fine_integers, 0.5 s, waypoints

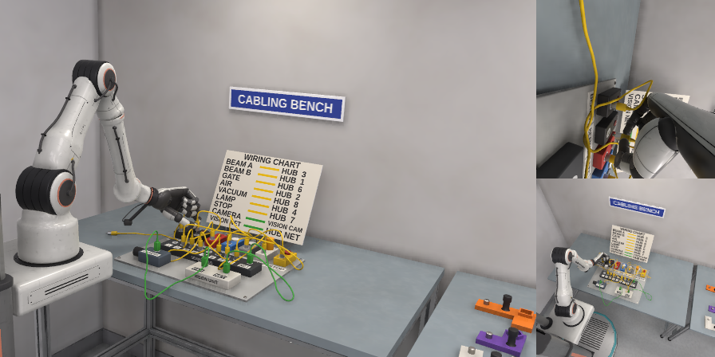R 655 -47 73, 30 -81 -51, 94 34 2, 0, tips 26 51 154, 26 80 157, 9 64 89, -14 62 79, -31 60 71. Base. Camera -796 -1127 671, 85 48 -22, 50 -87 6
65472,-4706,7269,12650,17796,-6968,29,2600,5055,15449,2645,8025,15680,903,6403,8868,-1446,6188,7890,-3148,5992,7146,0,0,0

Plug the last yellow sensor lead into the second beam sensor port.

65578,-4636,6048,12700,17777,-6889,25,2602,6156,14948,2842,6927,15081,903,6400,8878,-1465,6202,7883,-3165,5987,7077,-11,-7,-1
